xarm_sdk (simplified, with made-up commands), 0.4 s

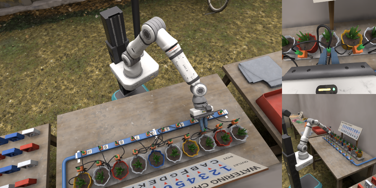R 746 41 151, 68 -22 -70, -32 -95 -1, 12. Base. Camera 802 -364 969, -45 26 -85, 56 83 -5
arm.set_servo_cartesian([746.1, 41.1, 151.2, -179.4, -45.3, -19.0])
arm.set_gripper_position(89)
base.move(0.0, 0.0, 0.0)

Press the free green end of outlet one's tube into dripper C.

arm.set_servo_cartesian([746.2, 41.1, 150.8, -179.3, -45.4, -19.2])
arm.set_gripper_position(300)
base.move(0.2, 0.0, 0.0)
